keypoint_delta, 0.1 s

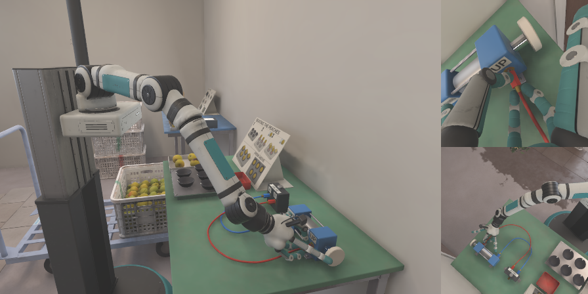R 250 534 667, 77 61 18, -60 79 -14, 22, tips 0 -16 146, 109 -36 133, 12 16 146, -12 17 146, -112 -36 129. Base. Camera 1401, 0 31 95, 100 0 0

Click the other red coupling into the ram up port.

R502498501496506498503496500t500502500i504499496m498497500r502497500l500500499 B500500500
